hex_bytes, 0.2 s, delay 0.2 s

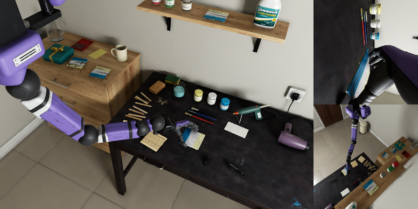R 193 1054 857, 66 66 -34, 46 0 89, 93, tips 15 -18 118, 21 108 116, 4 97 123, -12 97 119, -28 96 101. Base. Camera 1143, 1 69 72, 100 -1 0

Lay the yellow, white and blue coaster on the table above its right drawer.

80080080080080080006A8008008008047F780C8008008008008008008008008008056CC800
